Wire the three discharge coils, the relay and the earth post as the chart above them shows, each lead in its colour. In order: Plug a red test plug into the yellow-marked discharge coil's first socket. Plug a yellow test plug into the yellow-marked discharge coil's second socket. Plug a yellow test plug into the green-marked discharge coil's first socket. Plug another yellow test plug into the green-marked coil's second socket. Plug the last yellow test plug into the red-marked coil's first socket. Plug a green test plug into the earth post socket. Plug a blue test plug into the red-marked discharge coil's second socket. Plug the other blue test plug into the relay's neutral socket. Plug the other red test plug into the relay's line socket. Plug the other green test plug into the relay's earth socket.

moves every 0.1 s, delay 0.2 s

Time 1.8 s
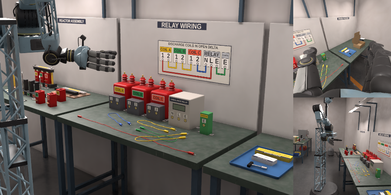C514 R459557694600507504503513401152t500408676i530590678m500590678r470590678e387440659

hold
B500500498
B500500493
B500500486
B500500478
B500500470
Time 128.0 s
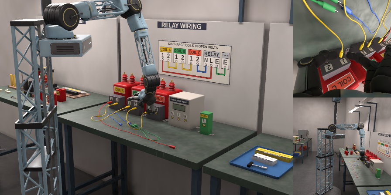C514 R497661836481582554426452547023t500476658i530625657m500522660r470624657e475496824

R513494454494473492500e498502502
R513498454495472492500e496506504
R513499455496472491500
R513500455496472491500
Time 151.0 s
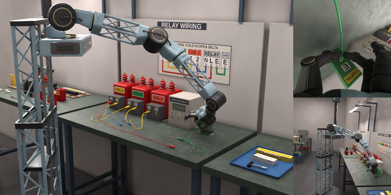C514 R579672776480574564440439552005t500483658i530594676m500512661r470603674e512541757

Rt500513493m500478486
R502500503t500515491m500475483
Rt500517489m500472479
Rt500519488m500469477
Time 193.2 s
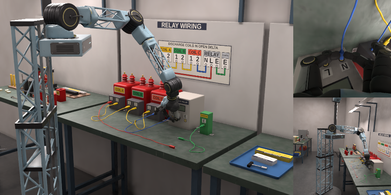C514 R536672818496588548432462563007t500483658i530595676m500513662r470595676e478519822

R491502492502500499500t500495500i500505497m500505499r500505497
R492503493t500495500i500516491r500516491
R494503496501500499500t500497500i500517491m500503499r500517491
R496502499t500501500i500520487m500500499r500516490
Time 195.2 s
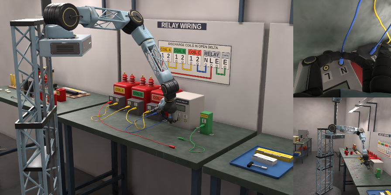C514 R532673816497587549431463562000t500487656i530615665m500508659r470618662e478520822

R507499509i500496503r500492505
R508499510i500497502r500492505
R510499512i500495503r500493504
R501501501500500500500i500498501r500492504
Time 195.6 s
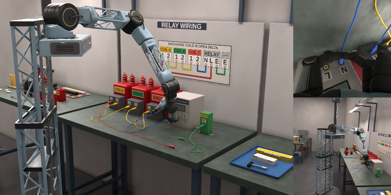C514 R533673816497587549431463563000t500487656i530610669m500509659r470608670e478520821

R500500501i500498501
Ri500497502r500494503
Rt500520487i500496502r500494503
hold
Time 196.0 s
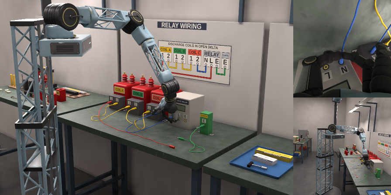C514 R533673816497587549432463563000t500487656i530606671m500509659r470600674e478519822

hold
R501499501i500497501
R500499501
R499499500i500496502
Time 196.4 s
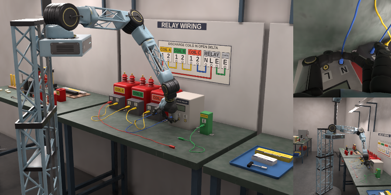C514 R533673816497587549431463563000t500487656i530602673m500509659r470595676e478520822

Ri500496502
hold
hold
R499500499
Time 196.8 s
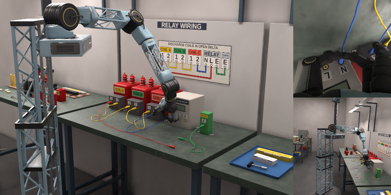C514 R533673816497587549431463563000t500487656i530596676m500508659r470595677e478519822

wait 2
Rt500518488i500501499m500471478r500503498
R500500500t500506495i500513493m500487490r500514492
Rt500492500i500523486m500507499r500524485
Rt500487502i500521486m500515501r500521487
R500499499t500487502i500515489m500517501r500514490
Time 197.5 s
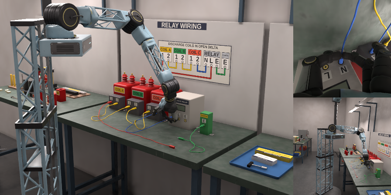C514 R533673816497587549431463563000t500486656i530603672m500509659r470603672e478519822

R500497499i500509492m500511502r500509493
R500493496t500497500m500504500
R498489493501501499500
R497483486500504499500i500503497m500499500
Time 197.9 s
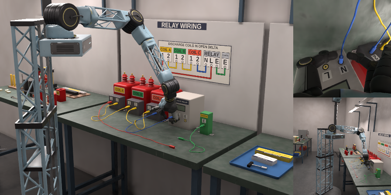C514 R533672816497587549431463563027t500474658i530623659m500524660r470623658e478518822

R496478479499508499500i500503497
R496476471499513499500i500503497e500476501
R496477466498518499500
R497483463497523498500i500506495
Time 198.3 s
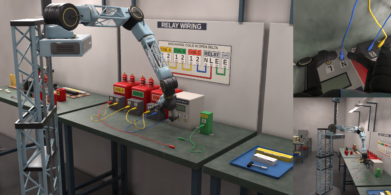C514 R532665810503587549436464568027t500474657i530619662m500524660r470625657e478510822

R499489462496526498500e498485501
R499495461496527498500i500505496
R499497461495528499500i500503497
R499499461495528499500
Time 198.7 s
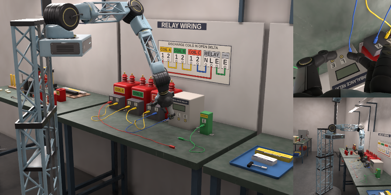C514 R531659794520589541461469587027t500474658i530623659m500524660r470625657e478503822

R499500462495528499500e498494502
R499501462494528500500e498497501
R499500462494528500500
R500501461494528501500
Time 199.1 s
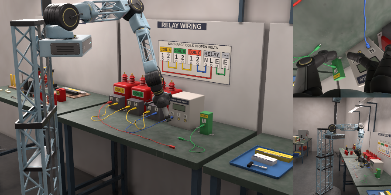C514 R531658778534591524498475597026t500474658i530625657m500524660r470625657e478500821

R500500461495528501500
R500501461495528502500
R500502461495528502500
R500504461495528503500
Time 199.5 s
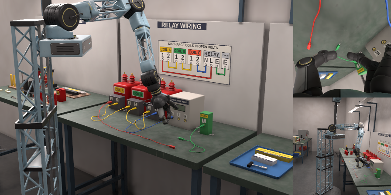C514 R531658764539592505532481593026t500474658i530625657m500524660r470625657e480498819

R500506462496527503500
R501510464496526504500
R500515468497523504500
R500517475498518503500
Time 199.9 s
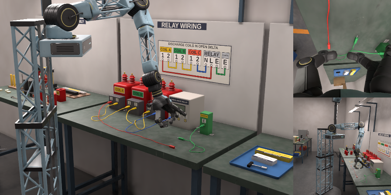C514 R531660747533593485566488574026t500474658i530625657m500524660r470625657e488494811

R500517482498512502500
R500513491499507501500
R500509496
hold
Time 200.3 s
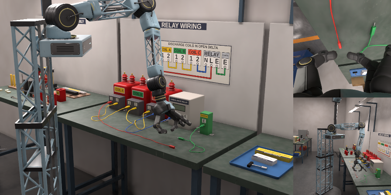C514 R530667736523594473585494553026t500474658i530625657m500524660r470625657e497498800

R500502500
hold
hold
hold
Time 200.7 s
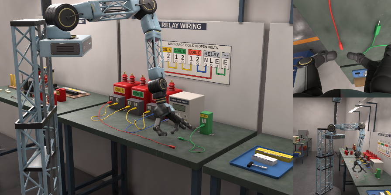C514 R530669735523594473585494552026t500474658i530625657m500524660r470625657e497499799

R501504497
R503510494
R505520490500501500500
R507527489
R505529490500501501500
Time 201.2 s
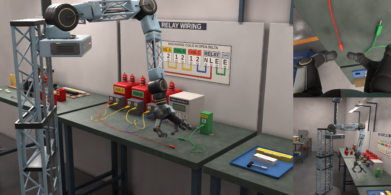C514 R531672734523594473585494552026t500474658i530625657m500524660r470625657e499503798

R504525493
R502518496
R500513498
R500508501
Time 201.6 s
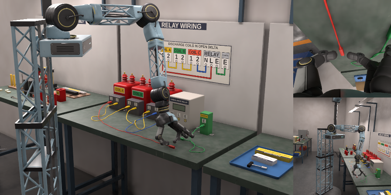C514 R533683730521594473586495551026t500474658i530625657m500524660r470625657e502513793

R500505500
hold
Ri500498502
Rt500499502
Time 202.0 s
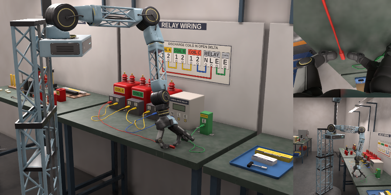C514 R533685730522594473586495551026t500475656i530626655m500524660r470625657e502514793

hold
R500504501t500500502m500499500
R500505501t500504501i500499501m500495500
R501506501
Rm500495500
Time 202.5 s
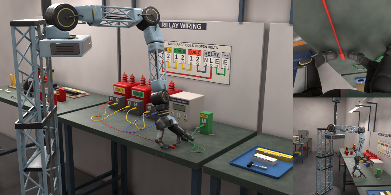C514 R533685730521594473586495551023t500476656i530626655m500522660r470625657e502514793

Rm500495500
Rt500501502m500495500
Rt500502502m500496500
Rt500502502m500496500
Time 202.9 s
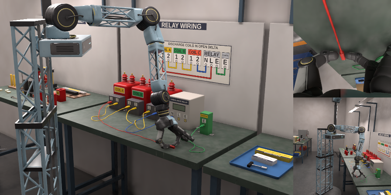C514 R533685730521594473586495551014t500479656i530627655m500516660r470625657e502514793

Rt500503502m500496500
Rt500501501i500497502m500495498
Rt500510496i500495505m500482489r500496503
Rt500518491i500493506m500471479r500493506
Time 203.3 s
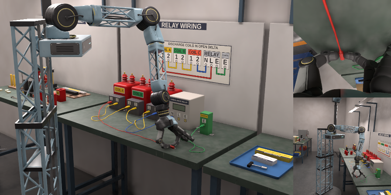C514 R533685730522594473586495551009t500480656i530627655m500513660r470625657e502514793

Rt500520489m500469476r500493506
Rt500520489i500493506r500492506
Rt500521489i500493506m500468476r500492506
Rr500492506
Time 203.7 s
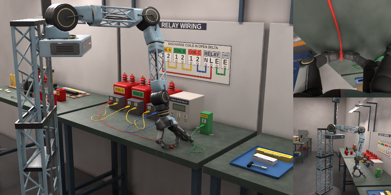C514 R533686730522594474586494551006t500482655i530626656m500511659r470617664e502515793

Ri500493506m500467475r500492505
Rt500521488i500493506r500493505
hold
R500502500r500496502
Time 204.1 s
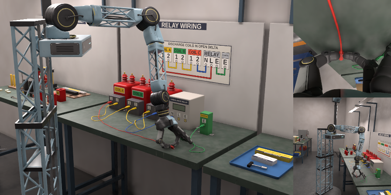C514 R533685730522594474586494551006t500482656i530625656m500511659r470608670e502515793

R500498501i500493506r500501499
R500490502499499500500
R499480504499497500500t500522487i500493506m500466473r500498501
R499468508500493499500i500492506
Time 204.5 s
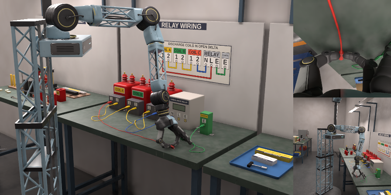C514 R533684730523594474586494551006t500483657i530621660m500511660r470606671e501513794

R500459512501489499500t500519489i500492506m500469478r500495503
R500455519501483498500t500515491i500492506m500473482r500495503
R500456524501479498500t500516490i500492505m500472480r500497502
R500464529502476498500t500519488i500492505m500469477r500499500
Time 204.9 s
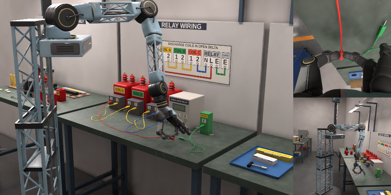C514 R534668735528593479577491563005t500483658i530612667m500511661r470601674e497500800

R501473531502474498500t500521486i500492505m500467473r500501499e478487525
R501484531502472497500t500522485i500492505m500465471
R500491533503472497500i500494503r500499500
R500497533503472498500i500497501
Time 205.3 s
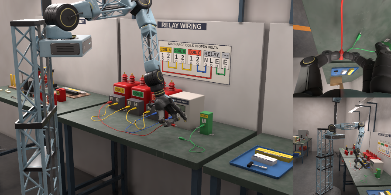C514 R534657746536593491553488584005t500483658i530603673m500511661r470600674e490493808

R502499532503472499500i500499500r500497501
R502501532504471499500i500497501r500497501
R502500532504471499500e495512507
R501500531504472499500i500496501r500498501
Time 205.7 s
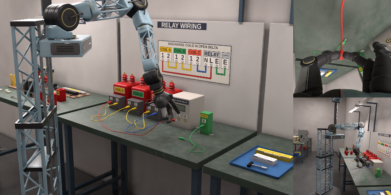C514 R534655762537592512510483598005t500483658i530598675m500511661r470597675e484497815

R501501532504472500500
R501501532504472500500
R502503531504472501500
R501507532504472501500e502515499
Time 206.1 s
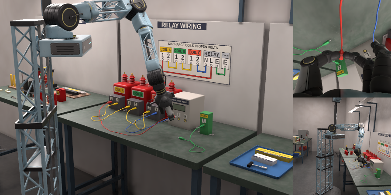C514 R535656774530591528476479595005t500483658i530594676m500511661r470595676e482500817

R502511531504472502500e503520501
R503517531504473502500
R505521530503476502500
R508523529502481501500
